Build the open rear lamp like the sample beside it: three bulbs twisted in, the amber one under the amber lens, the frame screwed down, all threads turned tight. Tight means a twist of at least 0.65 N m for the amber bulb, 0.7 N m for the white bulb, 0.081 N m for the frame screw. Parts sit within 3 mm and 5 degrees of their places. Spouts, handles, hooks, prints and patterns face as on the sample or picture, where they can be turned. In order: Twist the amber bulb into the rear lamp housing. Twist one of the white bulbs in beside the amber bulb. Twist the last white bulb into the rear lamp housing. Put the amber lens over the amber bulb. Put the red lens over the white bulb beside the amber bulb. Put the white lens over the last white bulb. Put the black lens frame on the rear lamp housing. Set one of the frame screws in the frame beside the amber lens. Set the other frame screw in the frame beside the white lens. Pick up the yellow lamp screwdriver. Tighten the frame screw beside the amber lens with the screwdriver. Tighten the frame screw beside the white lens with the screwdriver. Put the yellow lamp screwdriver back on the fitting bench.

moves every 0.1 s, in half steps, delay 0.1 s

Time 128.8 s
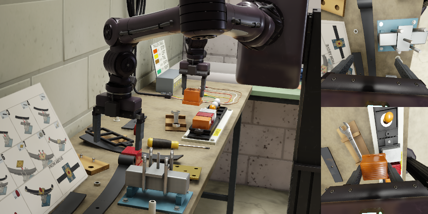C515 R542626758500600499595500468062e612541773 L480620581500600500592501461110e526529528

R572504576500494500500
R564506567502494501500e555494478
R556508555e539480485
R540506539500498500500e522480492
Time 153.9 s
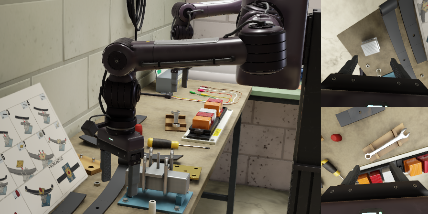C515 R526619752500600500548500588079e594537774 L485626526500600501431499573086e556543516

L507536488500464500500e494494500
L503540490499466502500
L502540491499470502500
L504532493500476500500
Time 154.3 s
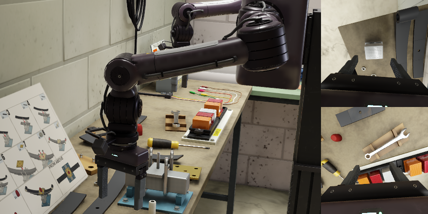C515 R526619752500600500548500588079e594537774 L486634523500600500414500552086e556542516

L503520497500484500500
L504510498500490500500
L504504501
hold
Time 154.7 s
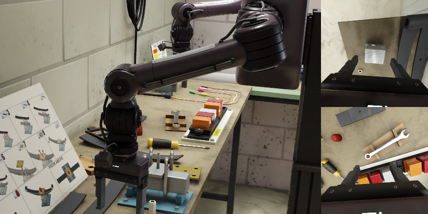C515 R526619752500600500548500588079e594537774 L486639522500600501409500542086e554541517

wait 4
R503500503
hold
hold
hold
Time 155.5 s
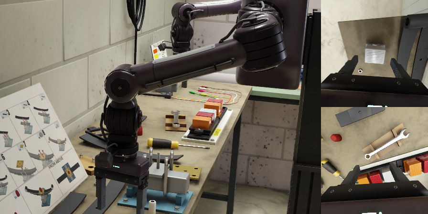C515 R527619752500600500547500588079e594537774 L486639522500600501409500542086e554541517

L502508501
L502520501
L500534500
L500542500
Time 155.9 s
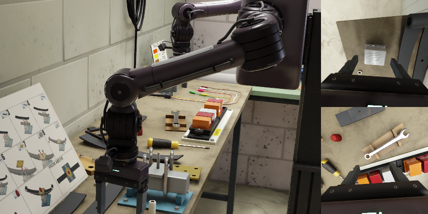C515 R527619752500600500548500588079e594537774 L486642522500600501409500542086e553541517

L503538500
L503530500
L503520500
L502510501
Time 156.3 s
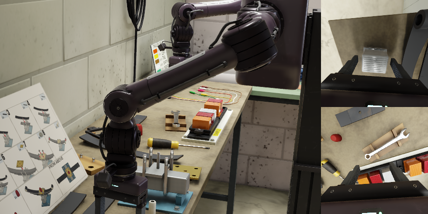C515 R526619752500600500548500588079e594537774 L486650522500600501409500542086e549542517

hold
hold
L504498501500500500497
hold
hold
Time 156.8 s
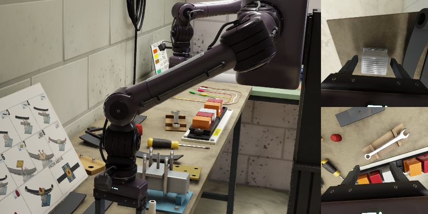C515 R527619752500600500548500588079e594537774 L486651522500600501409500542086e549542518

hold
hold
L502498501500500500497
hold
